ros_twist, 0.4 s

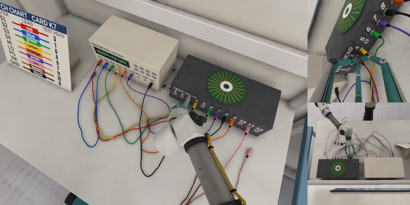R 742 -257 58, 77 4 -64, -64 -3 -77, 3, tips 0 -2 196, 10 5 199, -10 4 199. Base. Camera 386 -288 724, 40 21 -89, 47 -88 0

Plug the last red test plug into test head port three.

twist: {linear: {x: 0.015, y: 0.000, z: 0.002}, angular: {x: 0.00, y: 0.00, z: 0.00}}
gripper: {position: 0.016}
thumb: {thumb_x: 0.000, thumb_y: 0.000, thumb_z: 0.000}
index: {index_x: 0.000, index_y: 0.000, index_z: 0.000}
middle: {middle_x: 0.000, middle_y: 0.000, middle_z: 0.000}
cmd_vel: {linear: {x: 0.000, y: 0.000}, angular: {z: 0.000}}
